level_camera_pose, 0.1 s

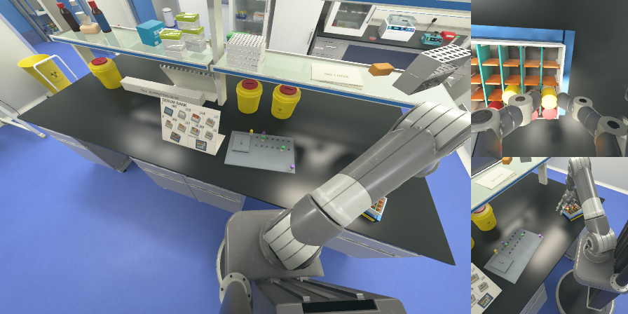R 688 792 326, -4 100 4, -75 -6 66, 16, tips 0 -21 176, 30 99 175, 0 18 178, -30 100 175. Base. Camera 891, 0 83 56, 100 0 0
R672698331496600504425494566016t500500500i500500500m500500500r500500500 B500500500

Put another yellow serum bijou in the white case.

R672699331496600504425494566014t500499500m500501500
